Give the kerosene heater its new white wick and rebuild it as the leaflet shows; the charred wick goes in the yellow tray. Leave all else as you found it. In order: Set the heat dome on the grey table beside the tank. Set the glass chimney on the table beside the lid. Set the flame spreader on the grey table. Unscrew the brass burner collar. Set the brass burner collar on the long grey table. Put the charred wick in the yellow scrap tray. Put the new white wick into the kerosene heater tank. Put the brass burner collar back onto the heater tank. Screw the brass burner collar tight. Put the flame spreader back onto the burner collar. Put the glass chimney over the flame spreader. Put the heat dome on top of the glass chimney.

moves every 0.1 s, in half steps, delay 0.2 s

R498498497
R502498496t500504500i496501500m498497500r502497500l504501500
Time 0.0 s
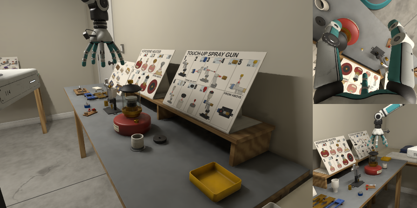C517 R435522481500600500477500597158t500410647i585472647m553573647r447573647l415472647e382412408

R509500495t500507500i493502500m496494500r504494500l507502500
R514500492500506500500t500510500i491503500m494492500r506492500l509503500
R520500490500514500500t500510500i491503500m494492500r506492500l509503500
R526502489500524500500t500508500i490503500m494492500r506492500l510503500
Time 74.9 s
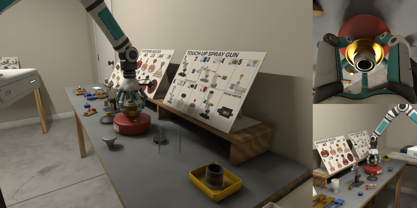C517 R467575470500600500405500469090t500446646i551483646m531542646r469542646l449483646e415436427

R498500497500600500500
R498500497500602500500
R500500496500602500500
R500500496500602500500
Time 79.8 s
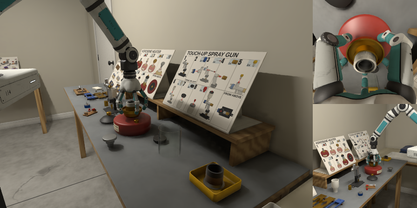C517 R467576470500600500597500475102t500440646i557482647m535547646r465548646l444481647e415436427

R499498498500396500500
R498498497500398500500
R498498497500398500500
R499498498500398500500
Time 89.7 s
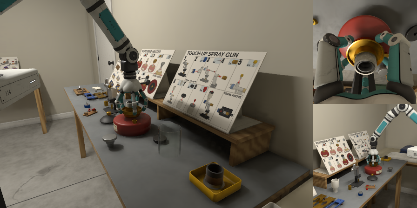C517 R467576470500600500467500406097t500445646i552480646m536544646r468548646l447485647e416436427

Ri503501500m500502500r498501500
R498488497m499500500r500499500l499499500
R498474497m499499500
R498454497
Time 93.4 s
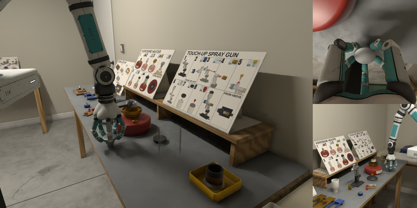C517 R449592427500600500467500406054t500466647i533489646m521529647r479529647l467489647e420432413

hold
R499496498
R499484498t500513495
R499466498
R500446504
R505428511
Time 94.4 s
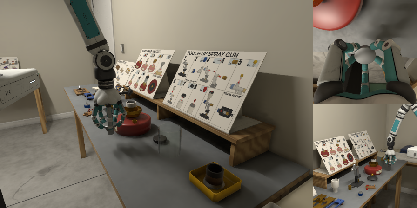C517 R450576430500600500467500406052t500467646i532490646m520528646r480528646l468490646e409423409

R528436569
R531444575
R531450577
R531456577
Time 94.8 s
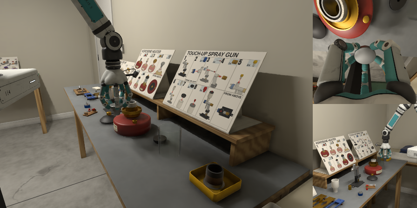C517 R456560444500600500467500406052t500467646i532490646m520528646r480528646l468490646e401419409

R529464571
R525476560
R519492547
R513504532
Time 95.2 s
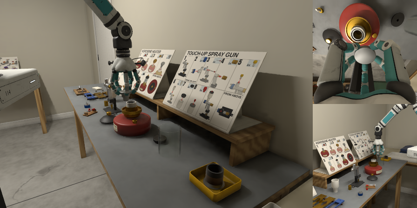C517 R463551461500600500467499406052t500467646i532490646m520528646r480528646l468490646e402421414

R506512517
R503514505
R499510498
R498506497
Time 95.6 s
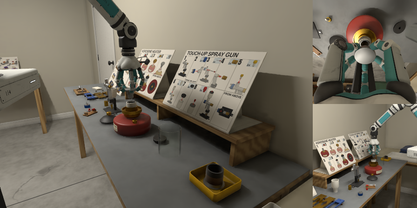C517 R467552470500600500467500406052t500467646i532490646m520528646r480528646l468490646e406425419

hold
hold
hold
R499508498
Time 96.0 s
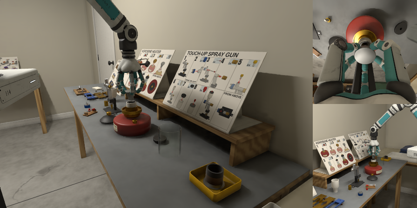C517 R467554470500600500467500406052t500467646i532490646m520528646r480528646l468490646e406426419

R500518500
R500526500
R499530498
R498526497
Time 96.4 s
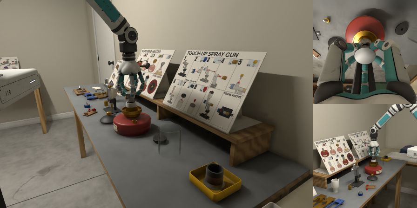C517 R467557470500600500467500406052t500467646i532490646m520528646r480528646l468490646e407427420

R498518497
R498508497
hold
hold
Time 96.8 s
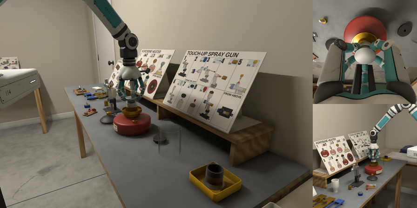C517 R467562470500600500467500406052t500467646i532490646m520528646r480528646l468490646e410429422

Rt500507498i491503497m494492497r505492497l509503497
R498498497t500499500i499500500m500499500r500499500l501500500
Ri501500500m500501500r500501500l499500500
R499498498m500501500
Rt500500499i501500500m500501500r500501500
Rt500499500m501501500r499501500l499500500
Rt500495500i505498500m503504500r497504500l495498500
Rt500493500i507498500m504505500r495506500l492497500
Ri505498500m503504500r497504500l494498500
Rt500497500l497499500
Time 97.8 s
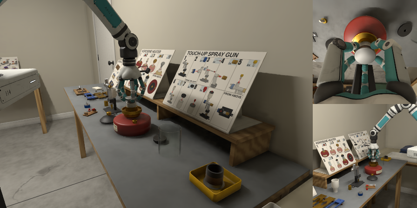C517 R467562470500600500467500406059t500463646i535489646m522531647r478531647l465489647e410429422

R498494497t500498500i501499500
R498482497t500496500i504498500m502503500r498503500l496499500
R500470496t500492500i508498500m504506500r496506500l493498500
R502466492t500490500i510497500m506508500r494508500l490497500
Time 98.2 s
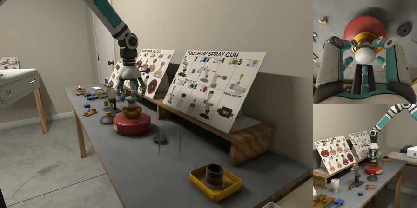C517 R467561470500600500467500406070t500457646i540487646m525535647r475535647l459487647e409428422

R510466485t500489500i511497500m507509500r493509500l489496500
R523474469t500491500i509497500m506508500r494508500l491497500
R535486453
R548498436
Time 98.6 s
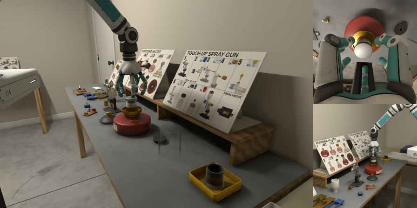C517 R468555468500600500467500406089t500447646i550484647m531542647r470542647l450484647e407426419

R556504423
R561510419
R562516420
R560518421
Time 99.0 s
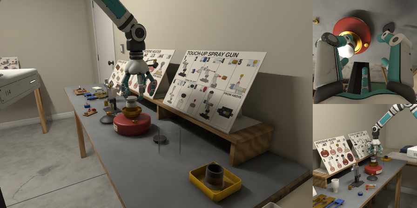C517 R478554455500600500467500406100t500442646i555482646m534547647r466547647l445482647e411426414

R559518420
R559522420
R560524421
R557524425
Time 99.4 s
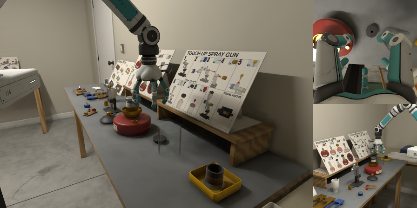C517 R494559436499600500467500406100t500442646i555482646m534547647r466547647l445482647e422432406

R552522431
R540522443
R530522456
R518520475
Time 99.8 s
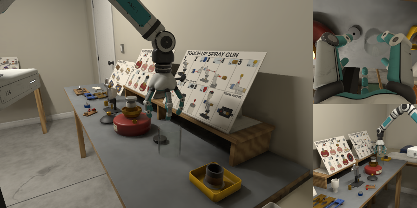C517 R505564422499600500467500406100t500442646i555482646m534547647r466547647l445482647e429437402

R509516488
R501510495
hold
R497500499
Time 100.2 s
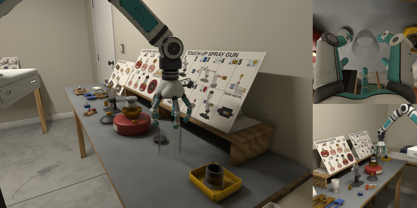C517 R510569415500600500467500406100t500442646i555482646m534547647r466547647l445482647e433441399

hold
hold
hold
R498510497
R498524497t500502500i498500500m499499500r501499500l501500500
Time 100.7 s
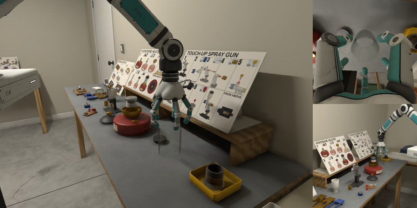C517 R510570415500600500467500406100t500442646i555482646m534547647r466547647l445482647e433441399

R498534497t500506500i495502500m497496500r503496500l505501500
R498538497t500509500i492503500m495493500r505493500l508503500
R498532497t500510500i490503500m494491500r506491500l510504500
R499522498t500502500i496501500m498497500r502497500l504501500
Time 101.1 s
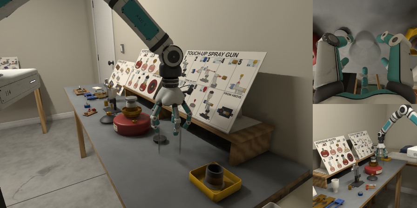C517 R510576415500600500467500406095t500445646i552483646m533545647r467545647l447483647e435444400

R497510499t500507499i490503498m494492498r506492498l510503498
Rt500513497i482506495m489485495r511485495l518505495
Rt500516496i477507494m486481494r514481494l522507494
hold
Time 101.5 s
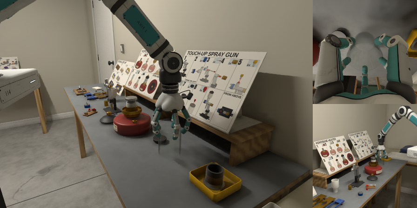C517 R510580415500600500467500406083t500451646i547485646m529540647r471540646l453485647e437447400

hold
R497486499
R497466499
R497440502
R490422506
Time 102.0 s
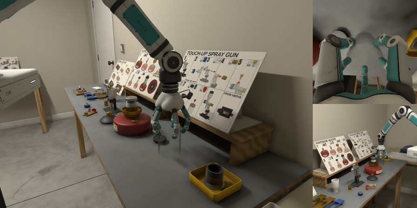C517 R510578415500600500467500406081t500451646i547485646m529539646r472539646l454485646e437446400

R483410518
R477406528
R467412539
R459420548
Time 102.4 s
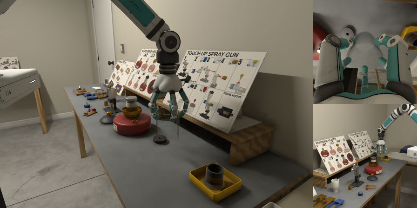C517 R507559419500600500467500406081t500451646i547485646m529539646r472539646l454485646e427434400

R452432555
R449440562
R445450567
R440458571
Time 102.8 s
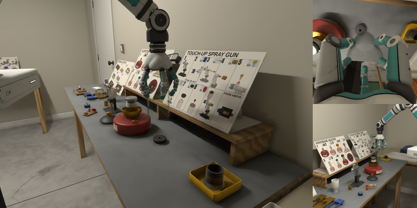C517 R498545430500600500467500406081t500451646i547485646m529539646r472539646l454485646e418427402

R439464572
R439468572
R439470572
R439474572
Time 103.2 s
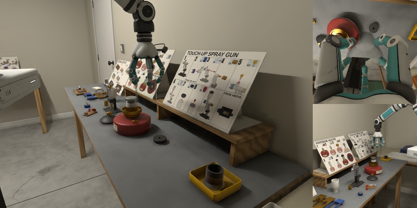C517 R484535449500600500467500406081t500451646i547485646m529539646r471539646l454485646e406421407

R443482568
R449488562
R458498547
R470508532
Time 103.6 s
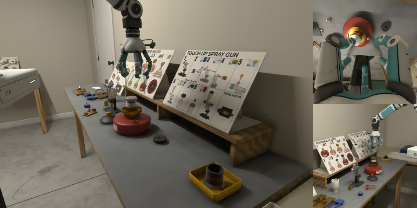C517 R471532464500600500467500406081t500451646i547485646m529539646r471539646l454485646e400419411

R483514518t500515496i478505494m488482494r513483495l521506494
R491516505
R497510499
R498502497
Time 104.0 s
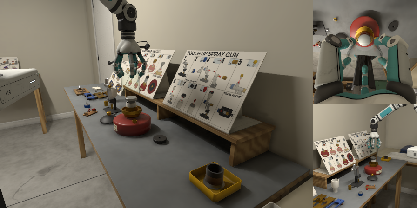C517 R467534470500600500467500406081t500451646i547485646m529539646r472539646l454485646e399420413

R498498497
hold
hold
R498508497
R498520497
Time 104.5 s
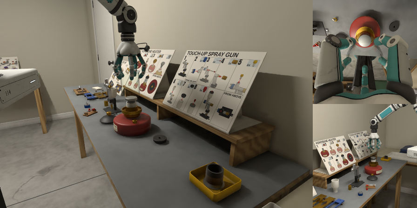C517 R467536470500600500467500406081t500451646i547485646m529539646r472539646l454485646e400420414

R499530498
R499536498
R498542497
R498542497
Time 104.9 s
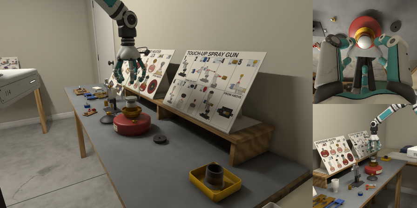C517 R467543470500600500467500406081t500451646i547485646m529539646r472539646l454485646e402422416

R498534497
R498528497
R498520497
R498516497
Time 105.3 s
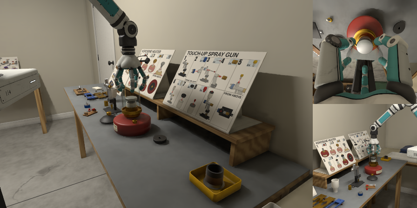C517 R467551470500600500467500406081t500451646i547485646m529539646r472539646l454485646e405424418

R499514498
R499512498
R499506498
hold
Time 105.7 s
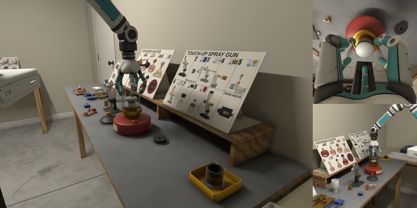C517 R467555470500600500467500406081t500451646i547485646m529539646r472539646l454485646e407426420

hold
Rt500508499i489503498m493491498r506491498l511503498
R498498497t500501500i499500500m500500501r500500501l501500500
Rt500499500i501500500m500501500r500501500l499500500
Rr500501500
Rt500499500m500500499l499500500
Ri501500500m501501500r499501500
Rt500495500i504498500m503504500r497504500l495498500
Rt500493500i507498500m504506500r496506500l494498500
Ri505498500r496505500
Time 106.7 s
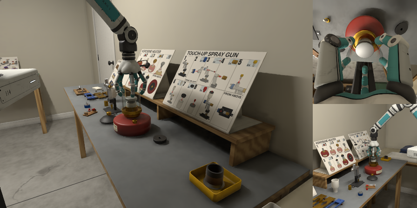C517 R467555470500600500467500406086t500449646i549484646m530541646r471541646l452484646e407426420

Rt500498500
R499494498m500501500r499501500
R499482498
R496466498
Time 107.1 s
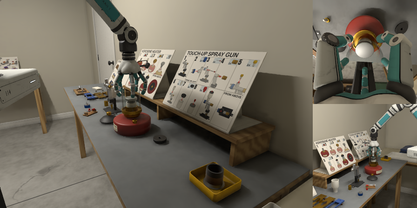C517 R467555470500600500467500406099t500442646i554482646m534546646r467546646l446483646e407426420

R495448499500494500500
R494440501500490500500t500502500i498501500m499498500r501498500l502501500
R485448509500486500500t500505500i495502500m497496500r503496500l505502500
R471462518500482500500t500508500i492503500m495493500r505493500l508503500
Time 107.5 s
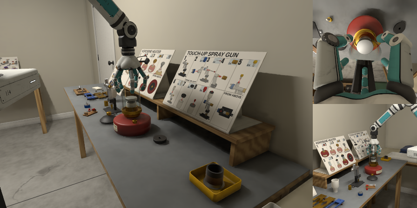C517 R467549470500600500469500405099t500443646i554482646m534546646r466546646l446482646e404424418

R453480531500480500500t500510500i490503500m494491500r506491500l510503500
R439496542500480500500t500511500i489503500m493491500r507491500l511503500
R428514551500480500500t500511500i489503500m493491500r507490500l511503500
R424526556500480500500t500511500i489504500m493491500r507490500l511504500
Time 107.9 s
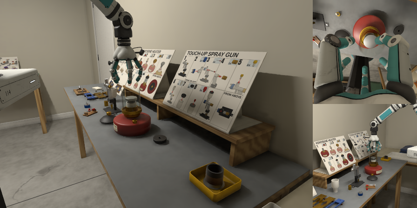C517 R461540474500600500481500402083t500450646i547485646m529540646r471540646l453485646e398420416

R425542553501482502500t500511500i489504500m493491500r507490500l511504500
R429554548501482502500t500511500i489504500m493491500r507491500l511504500
R441568541500480500500t500501499i498501499m499498499r502498499l503501499
R452580532500480500500t500507497i491503496m494492496r506492496l510503496
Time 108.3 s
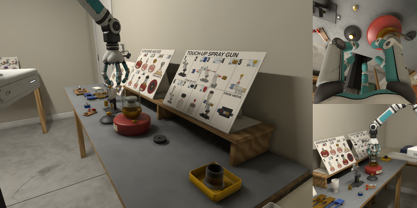C517 R443548488500600500498500400052t500466646i533489646m520528646r480528647l467490647e394423425

R463588525503482501500t500502500i499500500m499498500r501498500l502500500
R474590516503482501500i498500501r501498501l502500501
R485582507503484501500t500501502i500500502m500500502r500500502
R492570502502488499500t500501500i498501500m499498500r502498500l502501500
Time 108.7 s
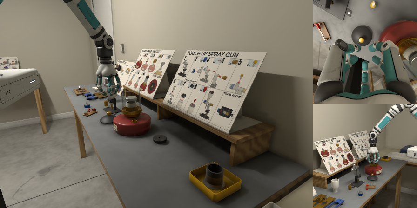C517 R434564495500600499511499401039t500472645i526492644m516522644r484522645l475492645e396429434

R495548499502494499500t500508497i489504495m493490495r507490495l512504495
R496528498t500501500i499500500m500499500r500500501l500500501
R499514498t500504499i496501498m497496498r503496498l504502498
R501506497500500500500t500497502i504499503m503504503r496505503l494498503
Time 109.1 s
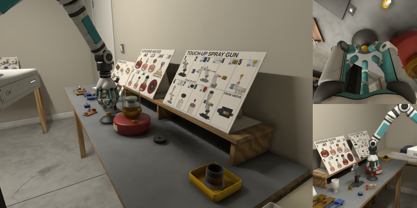C517 R431580497500600500520500402034t500474645i524492645m515520645r486520645l477492645e399437442

Ri503499502r497503501
hold
hold
R498506497r500501500
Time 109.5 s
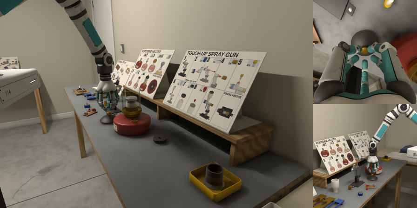C517 R432583497500600500520500402034t500474646i524492646m515520646r485520646l476492646e400439443

R498518497t500502500i499500500m499499500r501499500l502501500
R501526497t500505500i496501500m497496500r503496500l506502500
R501528497t500509500i492503500m495493500r505493500l509503499
R498524497t500508500i490503500m494491500r506492500l506502499
